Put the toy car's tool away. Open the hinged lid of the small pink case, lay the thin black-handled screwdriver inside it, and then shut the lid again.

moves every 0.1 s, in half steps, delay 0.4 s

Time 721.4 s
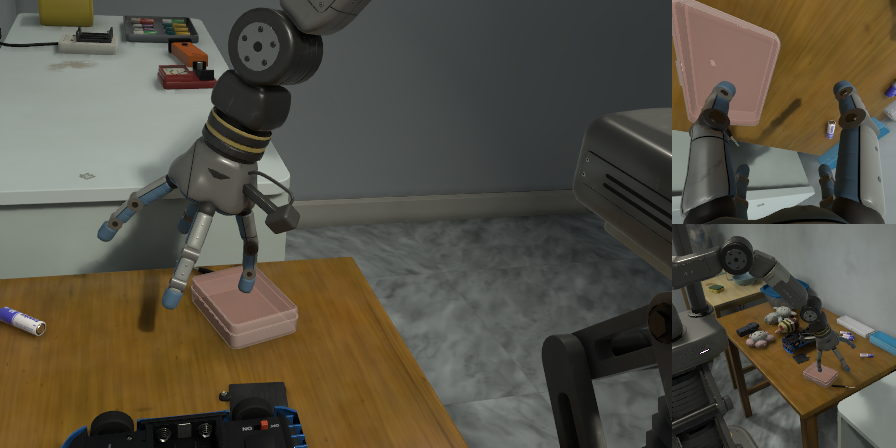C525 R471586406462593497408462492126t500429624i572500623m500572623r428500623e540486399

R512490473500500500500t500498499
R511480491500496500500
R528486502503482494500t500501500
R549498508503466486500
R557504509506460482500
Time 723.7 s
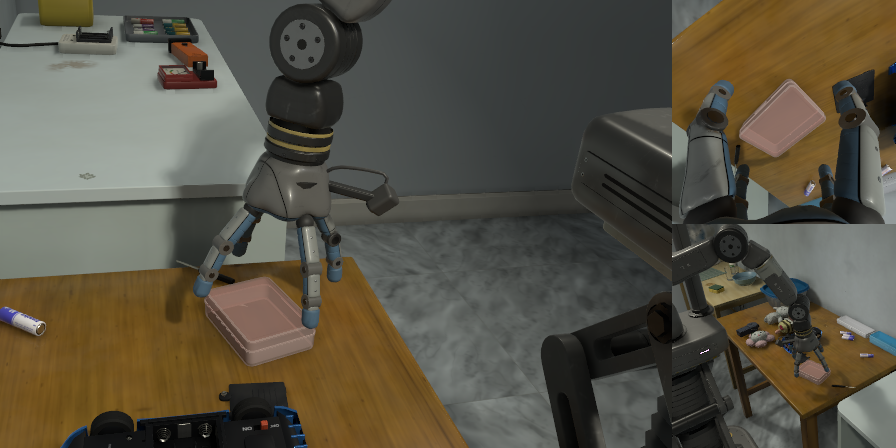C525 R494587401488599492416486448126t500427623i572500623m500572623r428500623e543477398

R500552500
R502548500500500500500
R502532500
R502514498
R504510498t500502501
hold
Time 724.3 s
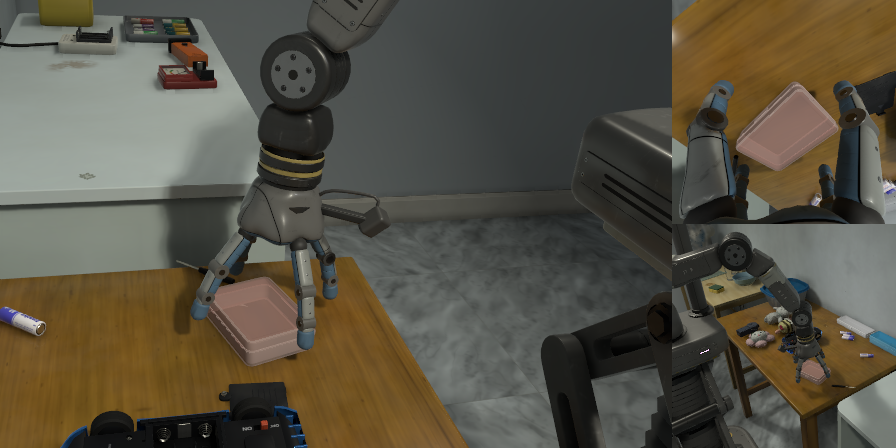C525 R493595402490599494416488447126t500427623i572500623m500572623r428500623e540484398

hold
R504496498500500498500t500507502i495500500m500495500r505500500
R502488498503500492500t500507501
R500486500
Rt500503500i496500500m500496500r504500500
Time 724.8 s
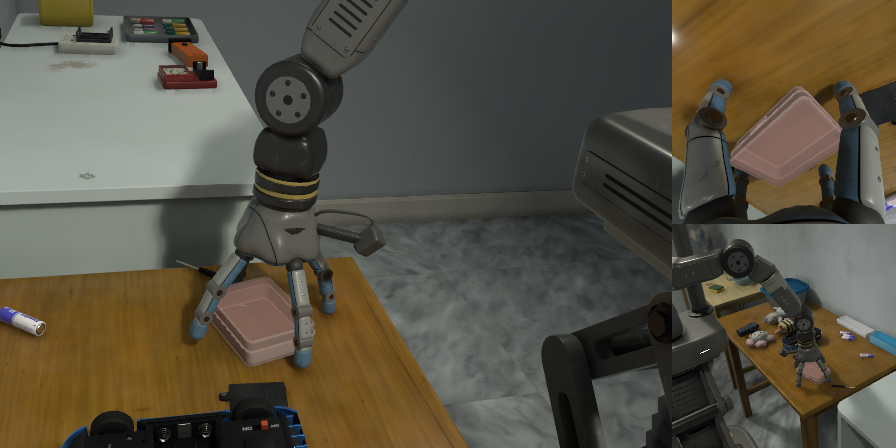C525 R493599402491600495416490447126t500426622i572500623m500572623r428500623e539488398

Rt500503500i496500500m500496500r504500500
Rt500503500i496500500m500496500r504500500
Rt500503500i496500500m500496500r504500500
Rt500503500i496500500m500496500r504500500
Rt500503500i496500500m500496500r504500500
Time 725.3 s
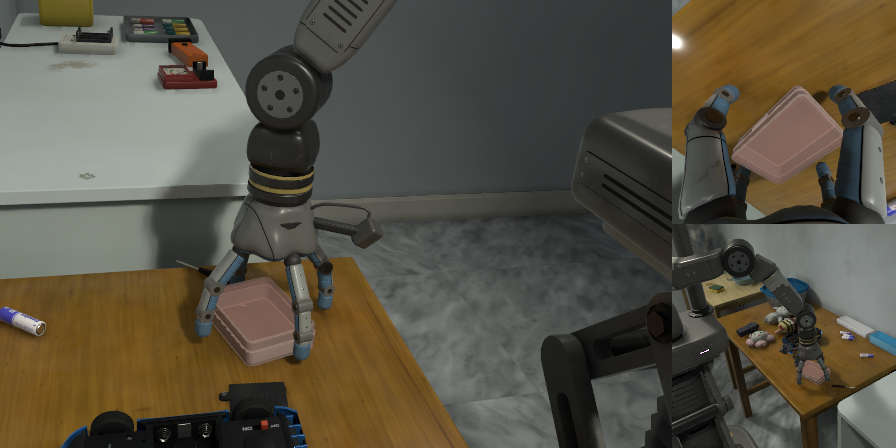C525 R493597402495600497415494447120t500433623i567500623m500567623r433500623e539488397

Rt500503500i496500500m500496500r504500500
Rt500503500i496500500m500496500r504500500
Rt500503500i496500500m500496500r504500500
Rt500503500i501500500m500496500r499500500
Rt500503500m500496500
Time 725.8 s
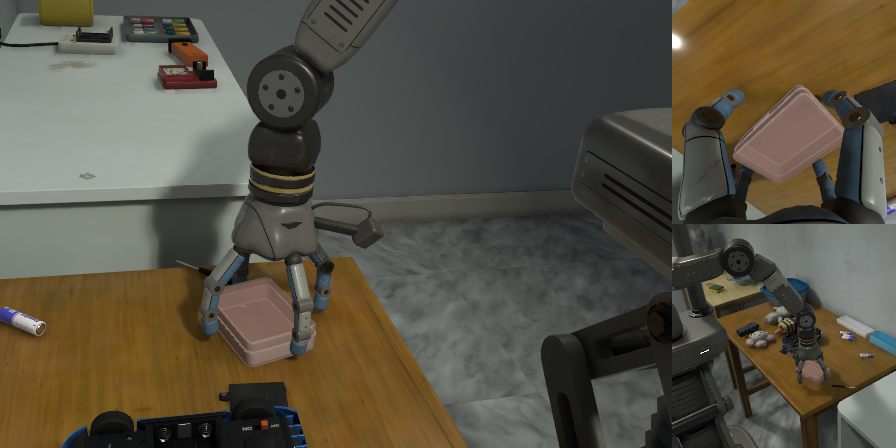C525 R493597402495600497415494447108t500439624i560500624m500560624r440500624e539488397

Rt500503500m500496500
Rt500499500m500496500
Rm500496500
Ri501500500m500496500
Rm500496500
Rm500496500r499500500
Rm500496500
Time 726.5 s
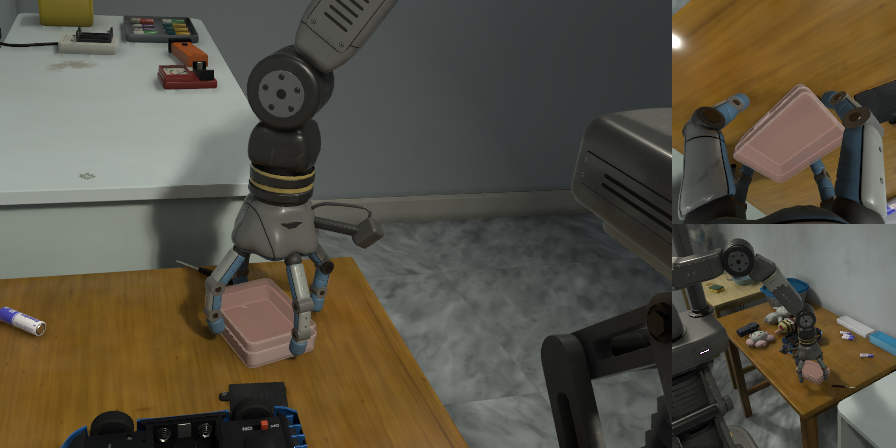C525 R493597402495600497415494447095t500444624i559500623m500552623r441500623e539488397

Rm500496500
Rm500495500
Rm500495500
Ri501500500m500495500
Rm500495500
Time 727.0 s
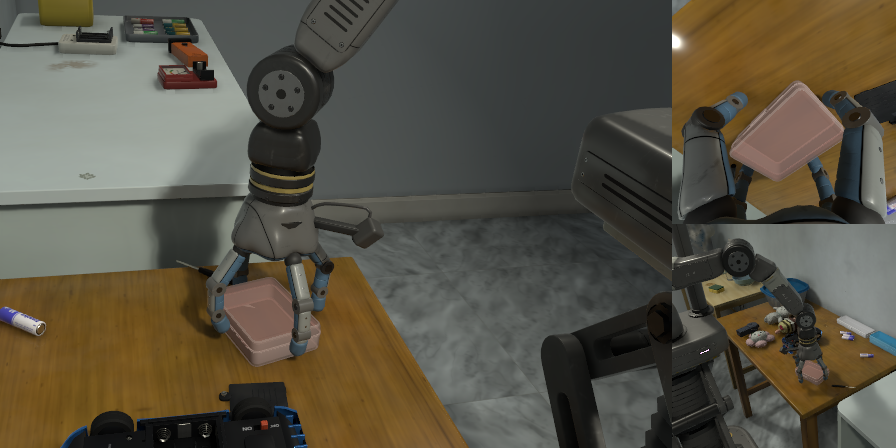C525 R493597402495600497415494447092t500442624i560500624m500547623r440500623e539488397

Rm500495500
Rm500495500
Ri501500500m500495500
Rm500494500
Rm500494500
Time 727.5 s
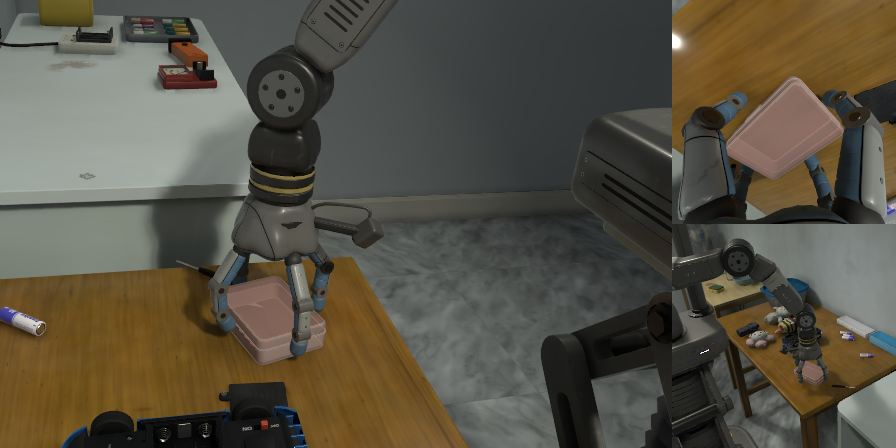C525 R493597402495600497415494447086t500442624i560500624m500541623r440500624e539488397

Rm500494500
Ri501500500m500494500
Rm500494500
Rt500509500i492500501m500492498r508500501
Rt500524498i472500500m500477489r528500499
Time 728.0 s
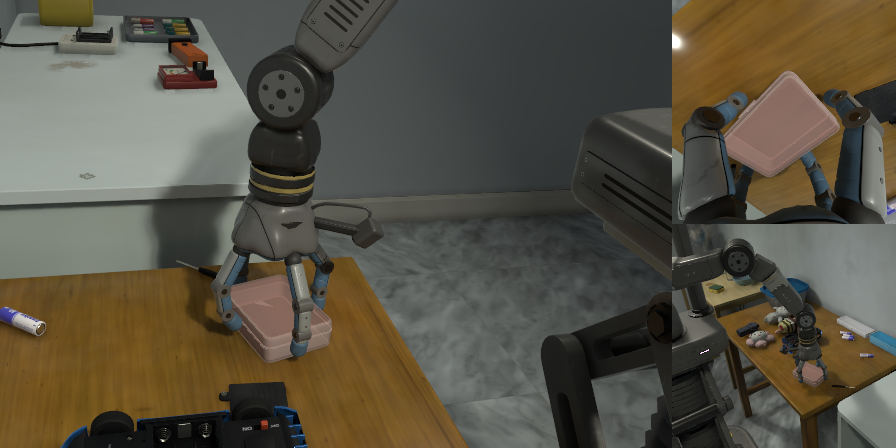C525 R493597402495600497415494447079t500442624i561500624m500534624r440500624e539488397

Rt500536494i454500494m500464478r545500493
Rt500538492i452500490m500459473r549500489
R502498498502500500500t500537493m500460474r548500490
R502502498502500496500
R500508498505500492500
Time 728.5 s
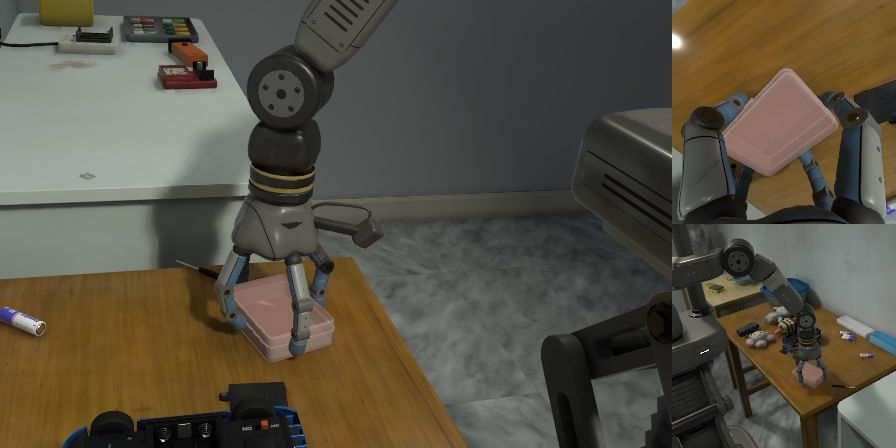C525 R493597402495600497415494447073t500444623i557500624m500530624r443500624e539488397

R502512498507500489500
R502514498507500489500
R502516498509500487500
R502518500509500485500m500461476
R502522500509500485500
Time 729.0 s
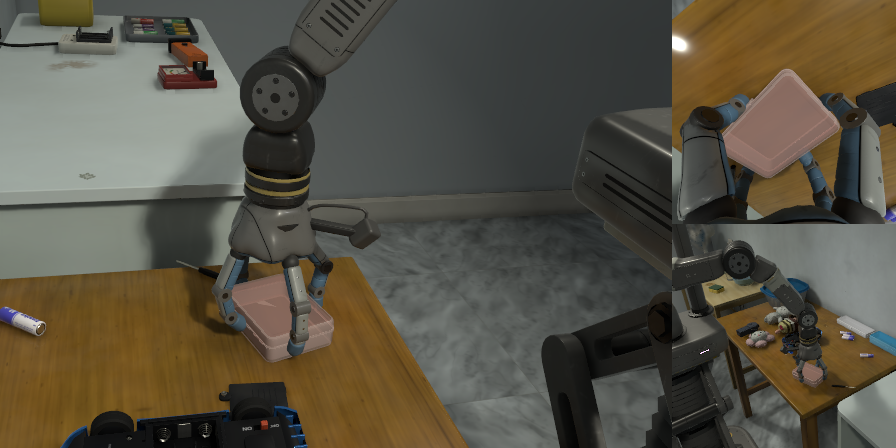C525 R493598402498600499415498447071t500445623i556500624m500529622r444500624e539489396

R504522500509500487500
R504524500509500487500
R504524500507500487500m500462478
R506524501507500487500
R506526501507500487500
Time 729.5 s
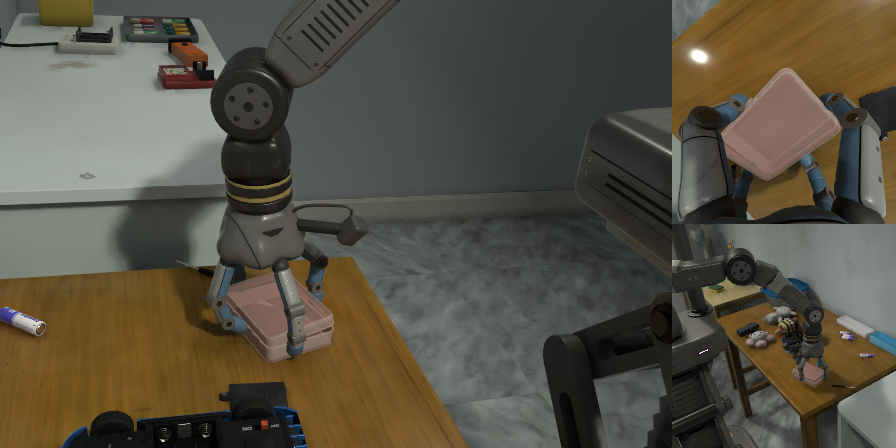C525 R493598402509599506416511447071t500444622i556500624m500528621r444500624e538495394

R506526501507500489500
R498500502500500500500
hold
R500506502
hold
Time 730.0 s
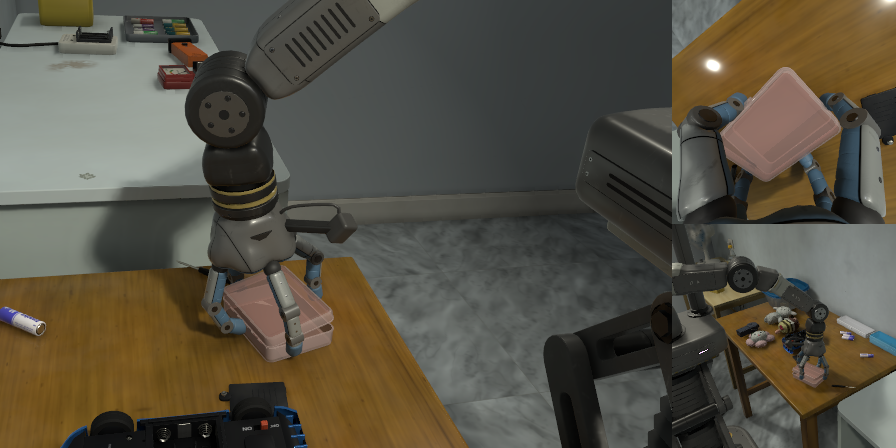C525 R492598402517598511417520448072t500443622i556500624m500528620r444500624e538502392

hold
hold
R504504498
R504502498
R504500500
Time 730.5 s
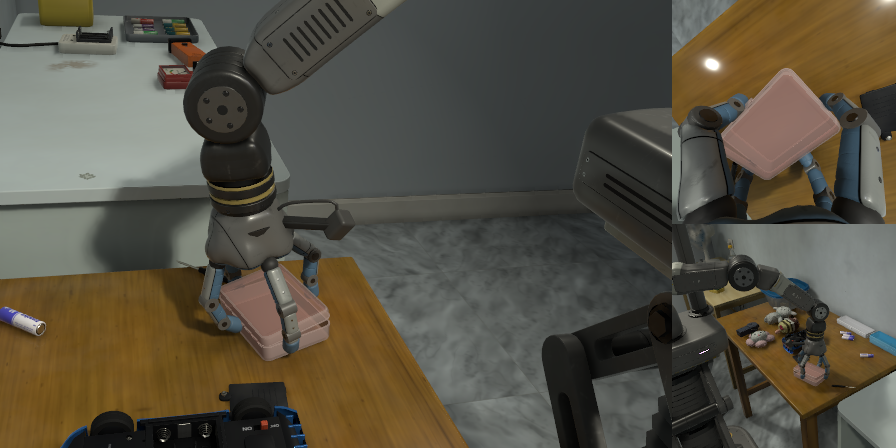C525 R492597402515598510417518448071t500444622i556500624m500528621r444500624e538501392

R506498501
Rt500532496i459500494m500466482r542500493
R508504499500500500500t500514500i482500500m500484494r518500500
R512510499498500504500t500499500i501500500m500500501r499500500
R512508499493500507500t500497500i503500500m500502500r497500500
R510502499493500509500t500496500i504500501m500504501r496500501
R510494503491500513500t500488500i514500500m500525501r486500500
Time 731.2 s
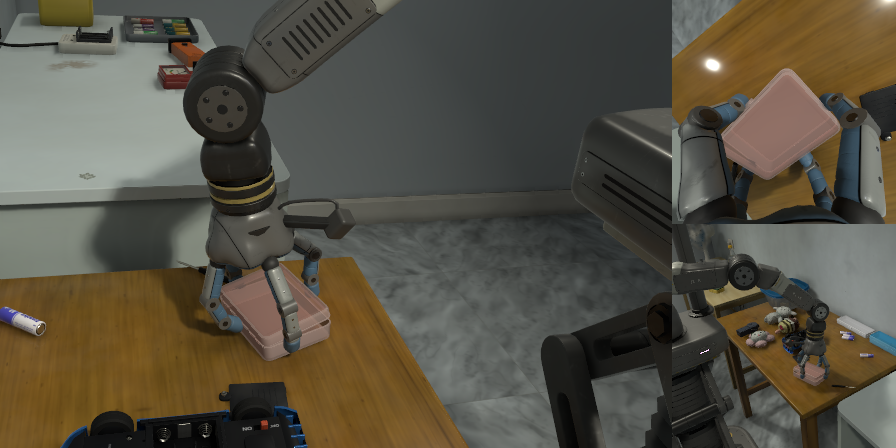C525 R492597402516598510417519448071t500444622i556500624m500529621r444500624e538500392

R513490507488500517500m500541499r486500500
R515488511486500521500t500496501i507500499m500531500r494500499
R517486512486500525500t500502501i498500499m500516499r504500499
R521486514486500525500t500504501i494500500m500502500r507500500
R525488514486500523500i496500499
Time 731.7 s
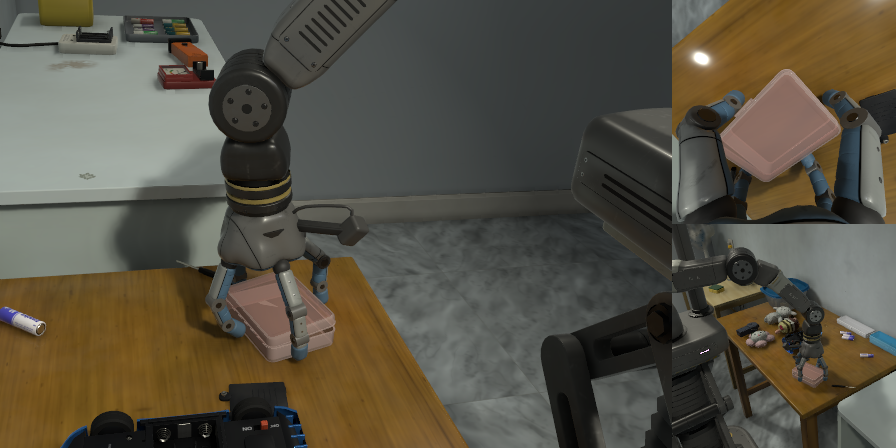C525 R493598402508600504416509447086t500437622i563500625m500536623r437500624e538494394

R525490516486500521500
R525492516488500519500
R517494512493500513500
hold
hold
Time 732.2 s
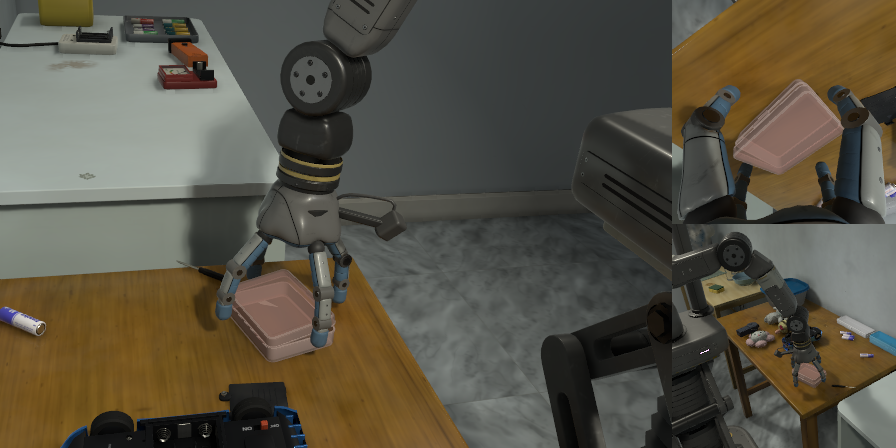C525 R498595405487599491416484448119t500434623i566500624m500566623r434500624e542482402

hold
R508498495500502500500
R515498493
R510496495500502500500
hold
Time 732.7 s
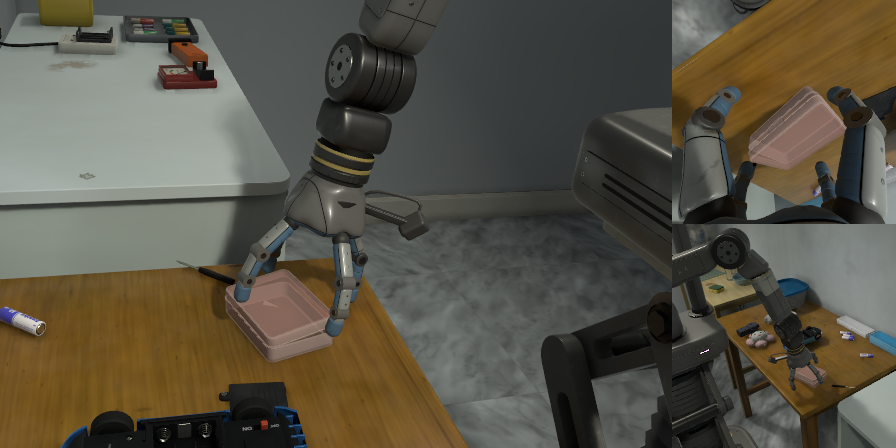C525 R501594407477596486418473449118t500434623i565500623m500565623r435500624e544479406

R502498498
hold
Rt500505500i494500501m500496500r504500500
Rt500509500i494500501r509500500
Rt500504500i495500500m500496500r503500500
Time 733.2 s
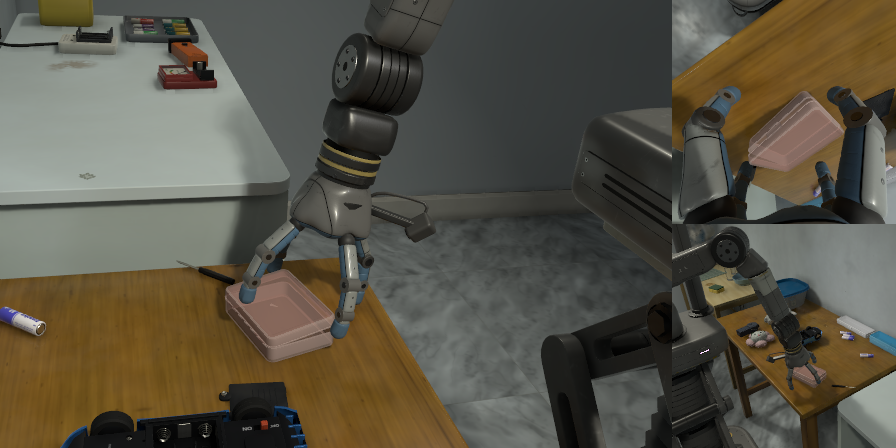C525 R502594407477596486417473450118t500434623i565500623m500565623r435500624e544478406

Rt500501500i496500500m500496500r503500500
Rt500500499i496500500m500496500r503500500
Rt500501500i497500500m500496500
Rt500503500i501500500r499500500
Rt500499500i499500500m500499500r501500500
Rt500499500r501500500
Rt500499500i497500500m500499500r502500500
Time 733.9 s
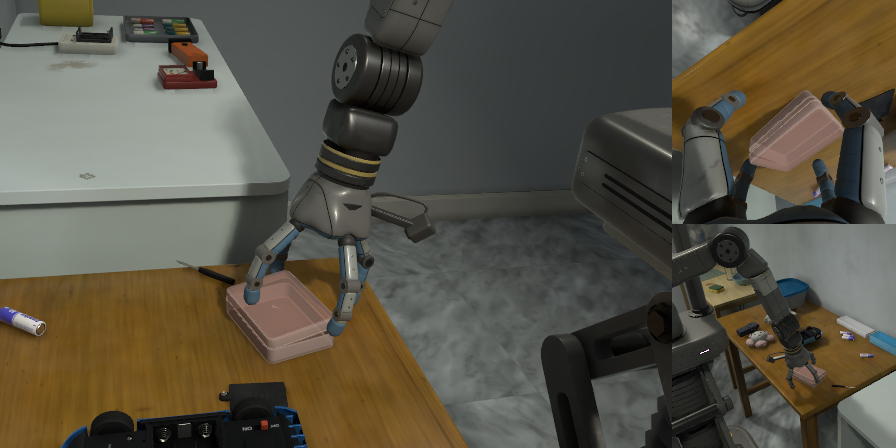C525 R502594407477596486417473450105t500441623i558500623m500559623r441500624e544478406

Rt500501500
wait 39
R502496498
R500490498
R498482496502500498500
R497476494
R495472493500500498500
R493472493500500498500
R491474493502500498500
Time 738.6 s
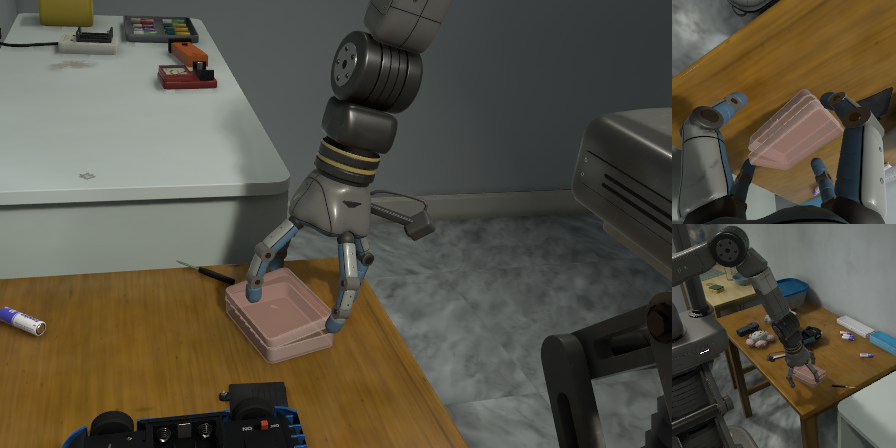C525 R502593406477596486417474450102t500442623i557500623m500557623r441500623e544477405

R489474491502500498500
R487476491502500496500
R487478491505500488500
R489480491512500481500
R489482491516500475500
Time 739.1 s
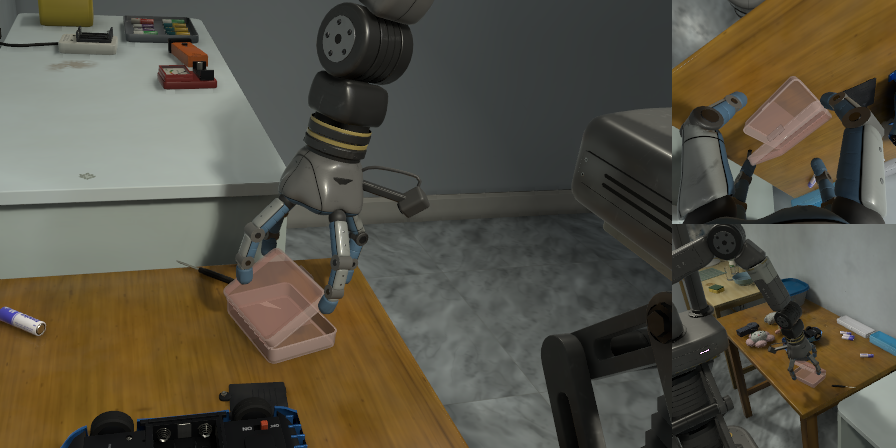C525 R499587405480597488417476450102t500442623i557500623m500557623r441500623e545473403

R489484493516500473500
R489484493516500473500
R489484493516500473500
R489486491516500473500
R489488491516500473500
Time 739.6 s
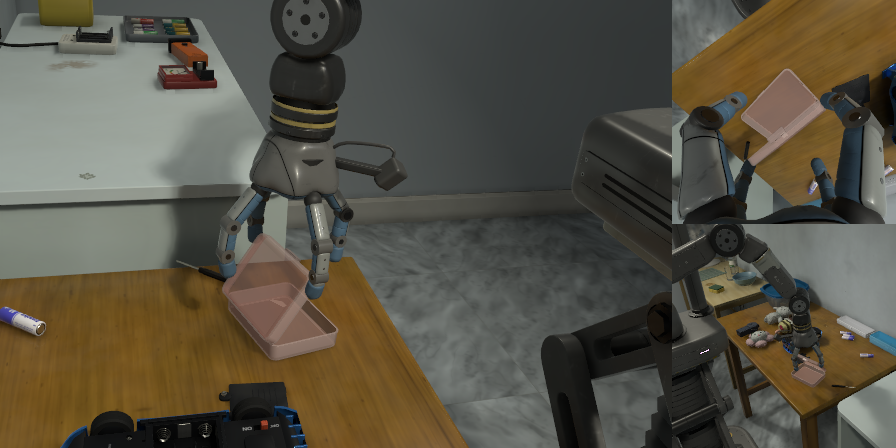C525 R496582403495600496415494448102t500442623i557500623m500557623r441500623e544473398

R489488491516500475500
R489492491514500477500
R485500489509500485500
R481510486
R489508491
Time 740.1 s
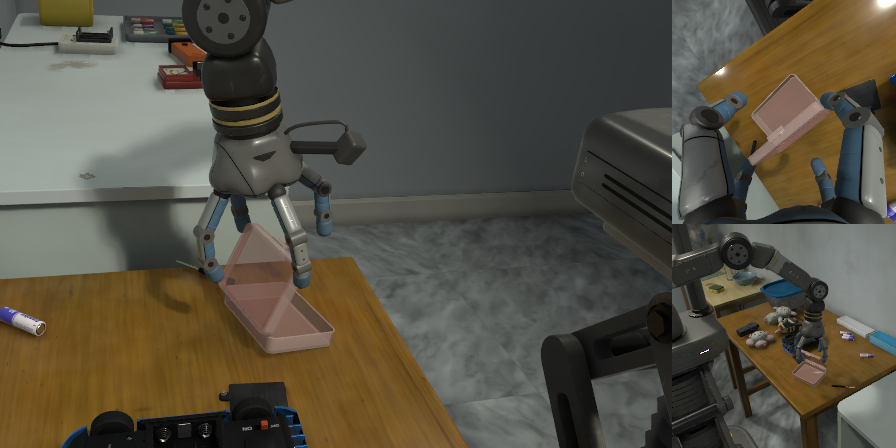C525 R493578401520597512417523450102t500442623i557500623m500557623r441500623e540484391

hold
R502496498
hold
hold
R502500500
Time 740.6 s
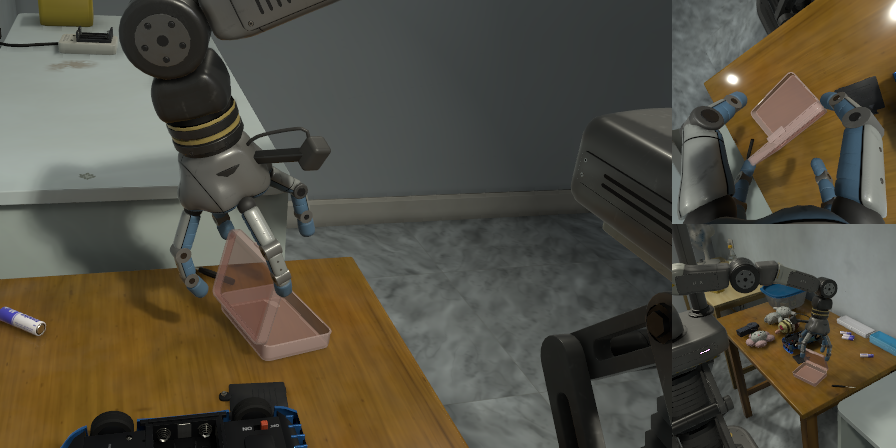C525 R489580399529594517420534451102t500442623i557500623m500557623r441500623e538504388

R502502498t500498500i501500500m500502500r499500500
R502502498t500495500i505500500m500506500r496500500
R502498500t500493500i508500500m500509500r493500500
R504482502t500494500i507500500
R508464503500500502500
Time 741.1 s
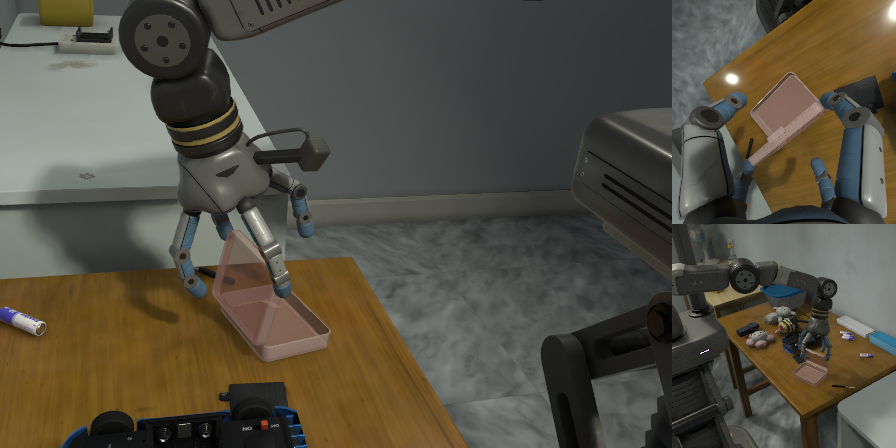C525 R489580399529594517419533451102t500442623i558500623m500557623r441500623e538504388

R515456507495500508500
R525460512491500513500
R533464517488500519500
R538468521486500523500
R533478517488500519500
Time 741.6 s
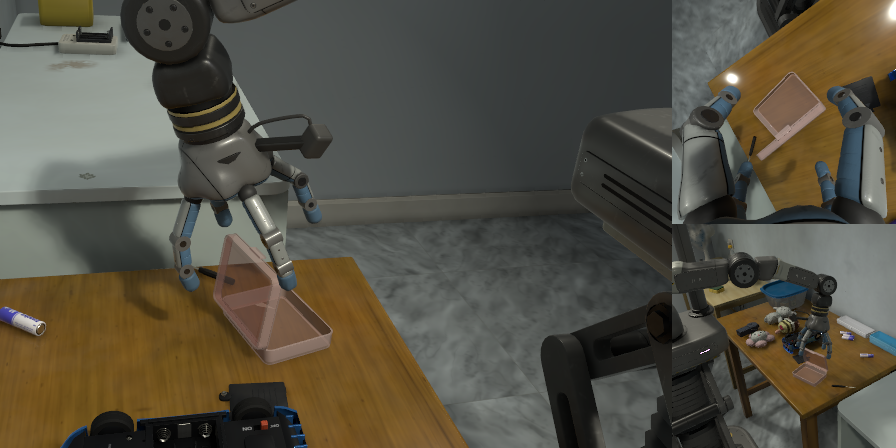C525 R489576399527595517419532451118t500434623i565500623m500565623r434500623e538500388

R518490506
hold
R502498498
Rt500501500i499500500
R500498504496516502500t500513500i488500500m500489500r511500500
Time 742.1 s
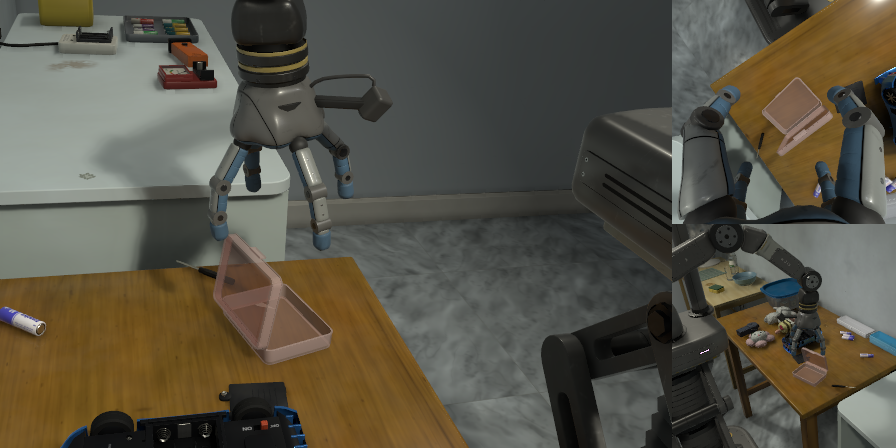C525 R496569403511599507415513449119t500434623i566500623m500565623r434500623e544472393

R493500511488540503500
R488500517482556502500i489500500m500489500r511500500
R488500517482560504500t500505500i489500500m500489500r511500500
R488500517482560504500t500503500i489500500m500489500r511500500
R491500515482560504500t500504500i489500500m500489500r511500500
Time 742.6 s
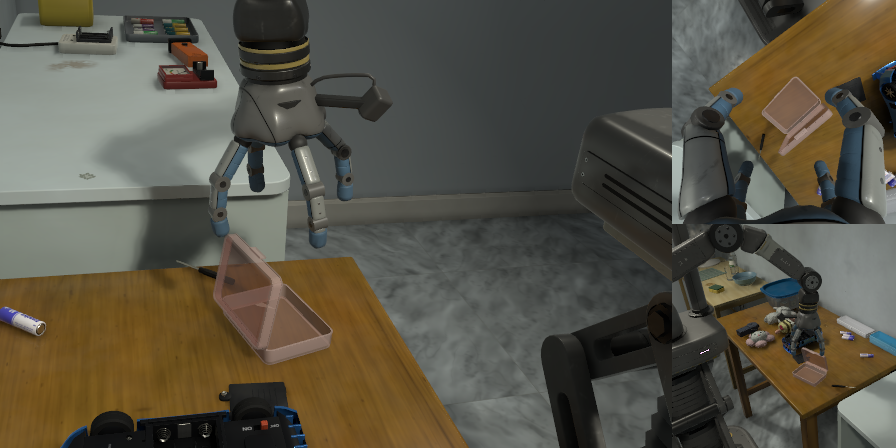C525 R496569403511599503411511456107t500441623i560500624m500560624r439500624e544471394

R491500515482560504500t500506500i489500500m500489500r511500500
R491500513482560504500t500508500i488500500m500488500r512500500
R491500513482560504500t500509500i489500500m500488500r512500500
R491500513482560504500t500509500i494500500m500494500r505500500
R491500513482560504500t500512500i496500500m500495500r505500500
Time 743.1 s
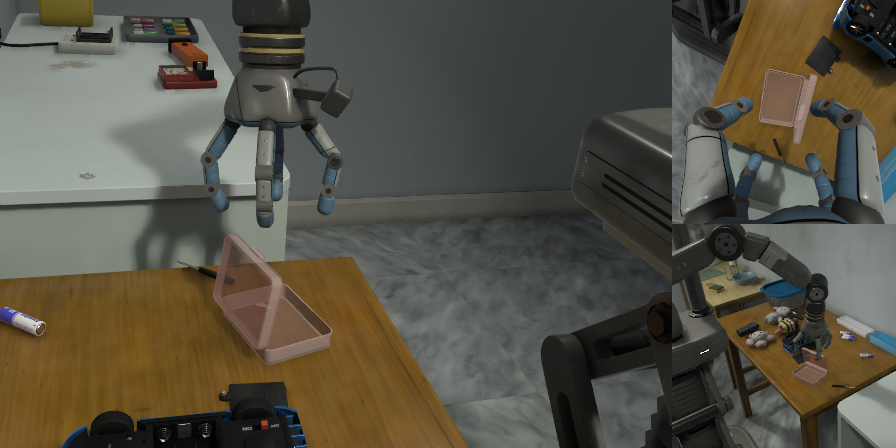C525 R492569408503598481400505508082t500450623i544500623m500545624r455500624e545474403

R491502513482560504500t500504499i492500498m500492498r508500498
R489504515482560504500t500513496i478500492m500478492r523500492
R489504515484560505500t500505499i494500498m500494498r506500498
R489506515484558505500t500513497i488500495m500488495r513500495
R489510515482558504500t500498502i512500504m500512504r488500504
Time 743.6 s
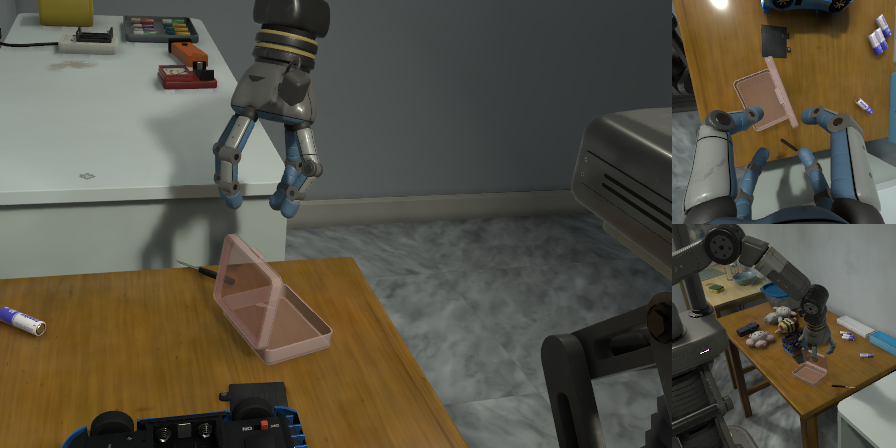C525 R488570411485593468420508560055t500464623i533500623m500533624r466500624e547474409

R486514517482560504500t500496502
R484516519482560504500
R484520519482560504500
R482528519484560505500r498500500
R480532520484560505500
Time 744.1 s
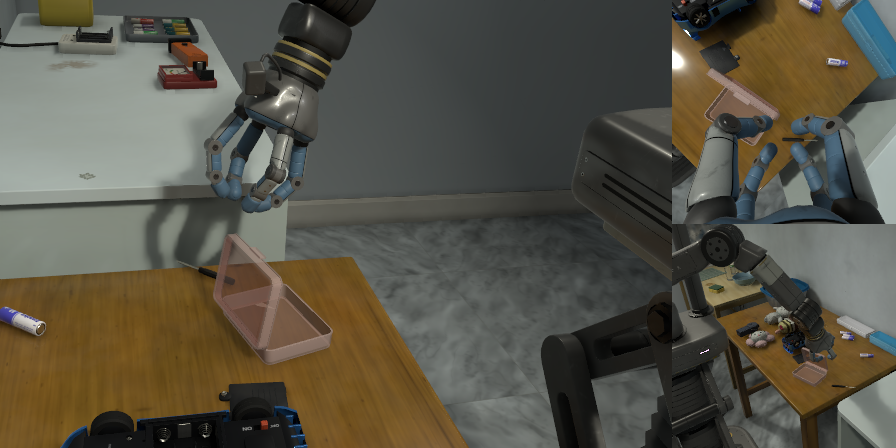C525 R484573415463587467463519591037t500473622i523500621m500523621r477500621e549474414

R478538522482560504500
R476540524482560504500
R476542524484560505500
R484530519488546505500
R493512507
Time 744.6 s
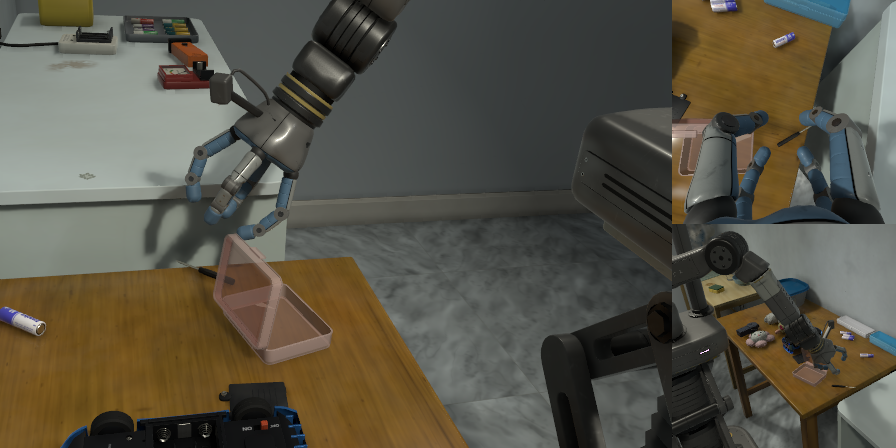C525 R478580421444580479515535593050t500469623i531500623m500531623r469500623e547479415

hold
R502496498500500500500
hold
hold
R500500498
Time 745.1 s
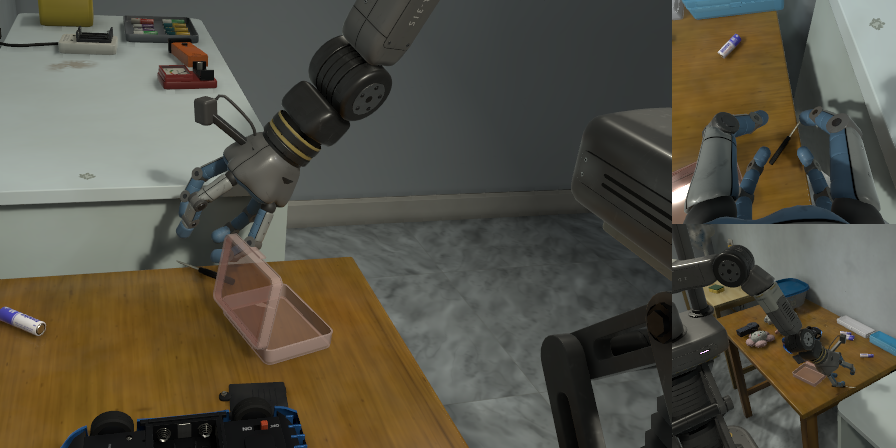C525 R473588426437577492546545577050t500468623i531500623m500531623r468500623e545488415

R500514498
R502530496502500502500
R502530496
R502522498
R502516500
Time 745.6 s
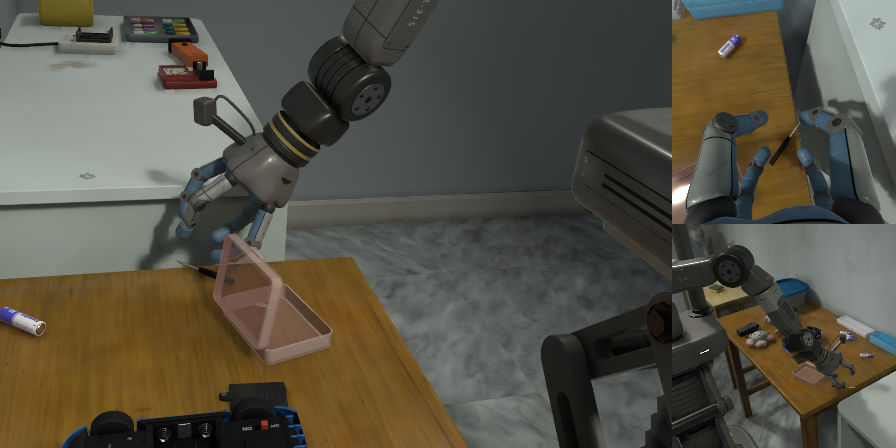C525 R473589426437577492546545576050t500468623i531500623m500531623r468500623e545488415

R502514500
hold
R504502498
hold
Rr498500501
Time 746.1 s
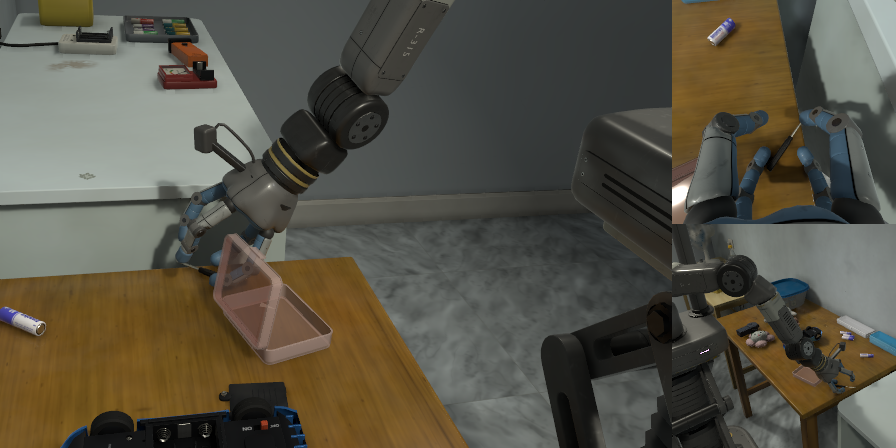C525 R473596426436576493545545577050t500468623i531500623m500531623r468500623e544495415

Rt500505500i495500500m500496500r503500501
R506502499
R506502499t500505500i495500500m500496500r504500500
R506502501t500505500i495500500m500496500r504500500
R508502501t500505500i495500500m500496500r504500500
R508502501t500505500i495500500m500496501r504500501
Rt500505500i495500500m500497501r503500501
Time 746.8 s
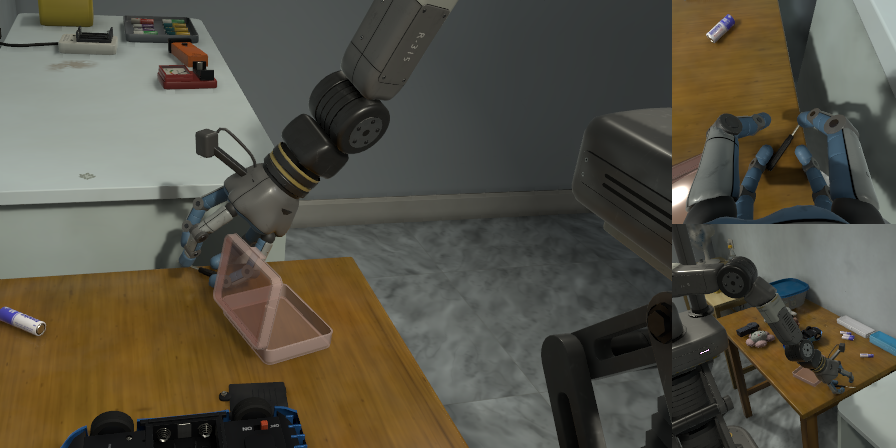C525 R474597426436576493545545577041t500473623i528500623m500527623r473500623e544496415

R506502499t500505500i495500500m500496501r503500501
R506502499t500505500i495500500m500495500r504500500
R506502501t500505500i495500500m500495500r504500500
R506502501t500505500i494500500m500495500r504500500
R506502501t500505500i494500500m500496500r504500501
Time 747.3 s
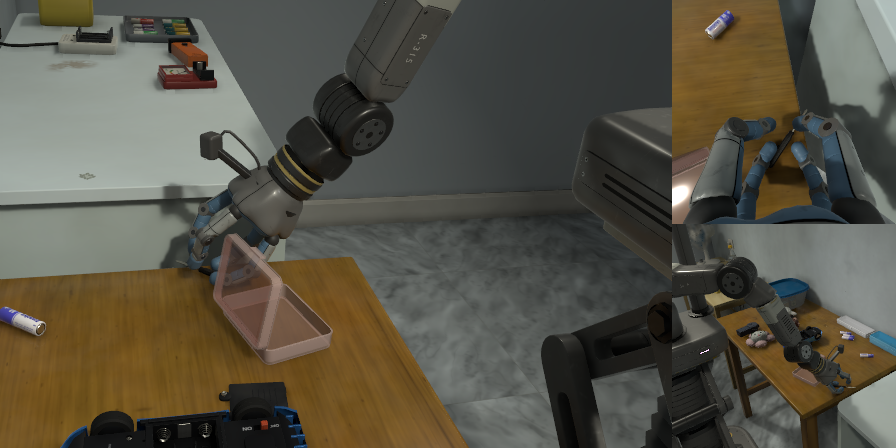C525 R475597426436576493545545577028t500480623i521500623m500521623r480500623e544496415

Rt500505500i494500500m500496500r504500501
R504500498t500505500i494500499m500501500r504500500
Rt500505500i494500500r505500500
Rt500505500i494500500r506500500
Rt500505500i495500500
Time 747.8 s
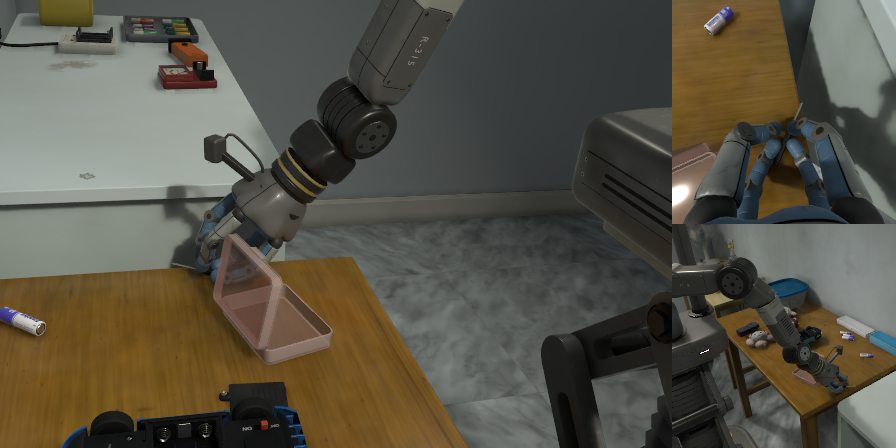C525 R476598426436576493545545577013t500488623i514500624m500514623r486500623e544496416

Rt500505499i494500499r507500499
Rt500502498i496500498m500501500r505500498
Rt500505497i492500496m500496499r508500496
hold
R502492500
R502484498i493500496m500496498
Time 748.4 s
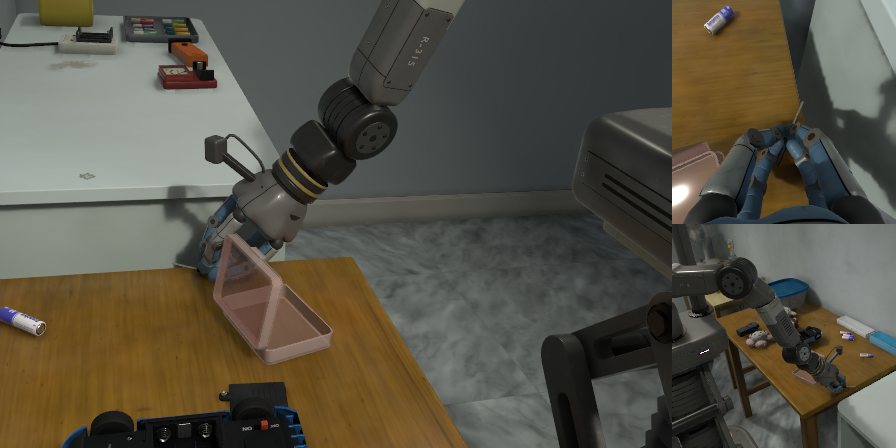C525 R476598426436576493545545577007t500493624i508500625m500514622r490500625e544496416

R504470498
R508456499
R514444501
R518440502t500504497i494500497m500497499
R514458501
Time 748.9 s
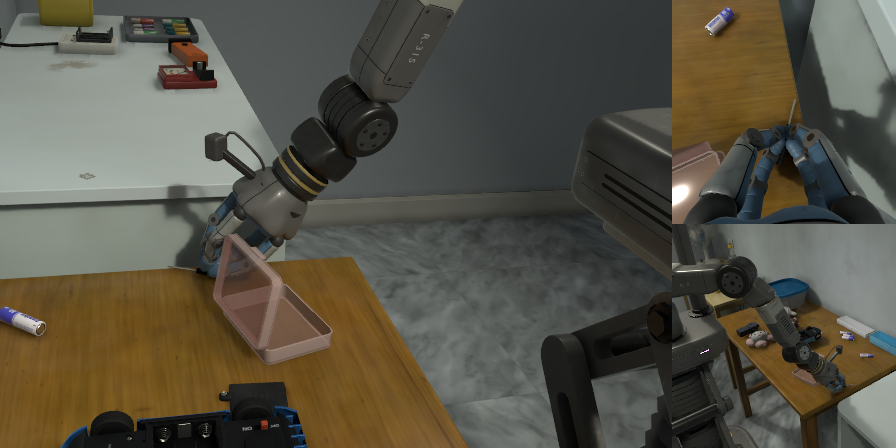C525 R476597426436577493545545577006t500494624i507500624m500512622r492500624e544495416

hold
R502496498i495500497
hold
Rt500504498
R504492496500502498500
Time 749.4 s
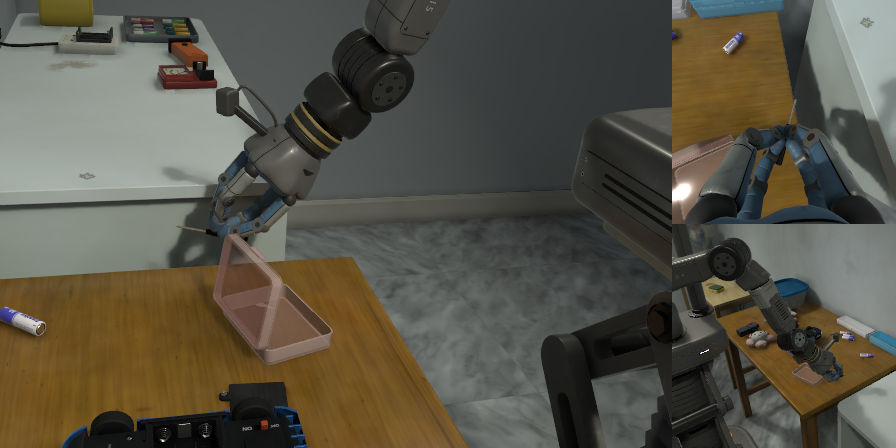C525 R479585427436576493545545577006t500493623i506500624m500512622r492500624e546483416

R518464481497514492500r505500497
R533438467495526484500t500503498i495500497
R540442459500534482500
R540458461501536484500
R535470465499532488500i496500497
R522482480499520492500t500503498
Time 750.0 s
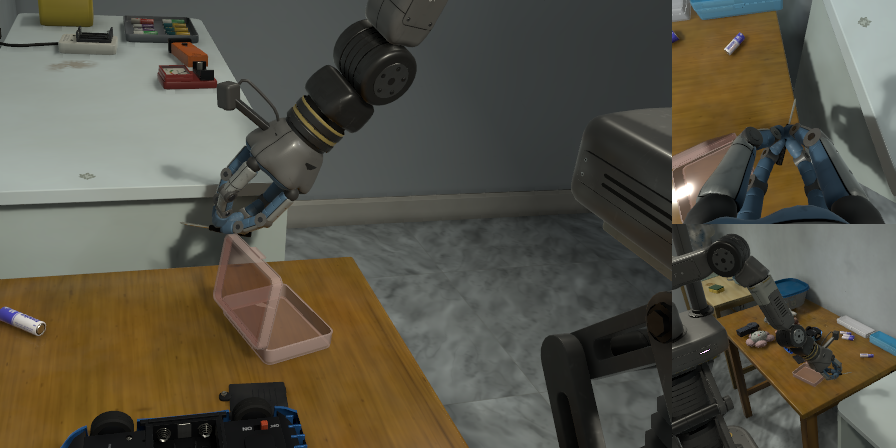C525 R480582425438578495550545574006t500493623i507500624m500512622r492500624e547478414

R511492493
Ri496500498
hold
hold
R511498489493508493500
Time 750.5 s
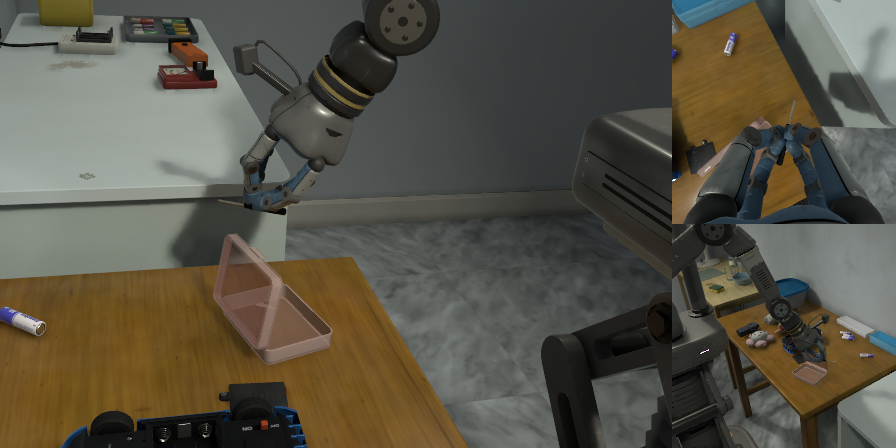C525 R489572417449585510573538557006t500493623i507500623m500512622r492500623e550464403

R522496480487516485500
R524494478489520483500
R524496478495518484500
R524498478501516484500
R522496480507516489500i496500498
